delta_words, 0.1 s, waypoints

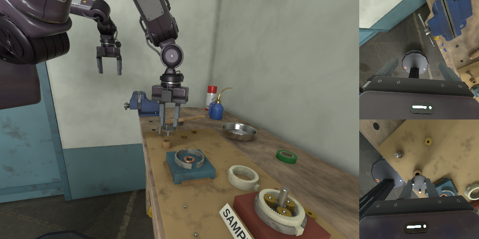R -24 183 518, 0 100 0, 97 0 -23, 36. L -363 51 880, 0 100 0, 94 0 -33, 110. Base. Camera 291, 2 31 95, 100 -6 0

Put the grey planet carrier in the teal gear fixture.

R right 21 up 9 near 37 tipaway 0 close 36 L right 1 tipaway 0 B500500500
